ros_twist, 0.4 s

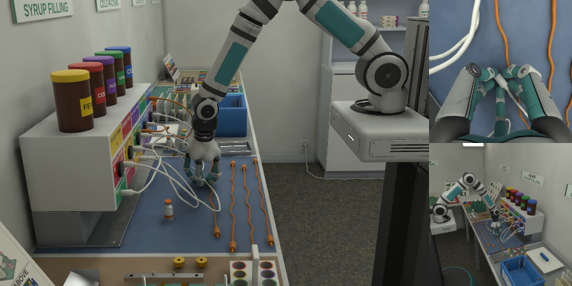R 562 -58 819, 5 -15 -99, -37 92 -16, 27, tips 0 -22 145, 19 -6 145, 13 18 145, -12 16 145, -19 -6 145. Base. Camera 496 1192 1375, 2 -94 -33, -100 -2 -2

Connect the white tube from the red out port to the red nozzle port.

twist: {linear: {x: -0.005, y: 0.008, z: 0.022}, angular: {x: -0.67, y: -0.26, z: 0.00}}
gripper: {position: 0.024}
thumb: {thumb_x: 0.000, thumb_y: 0.000, thumb_z: 0.000}
index: {index_x: 0.000, index_y: 0.000, index_z: 0.000}
middle: {middle_x: 0.000, middle_y: 0.000, middle_z: 0.000}
ring: {ring_x: 0.000, ring_y: 0.000, ring_z: 0.000}
little: {little_x: 0.000, little_y: 0.000, little_z: 0.000}
cmd_vel: {linear: {x: 0.000, y: 0.000}, angular: {z: 0.000}}
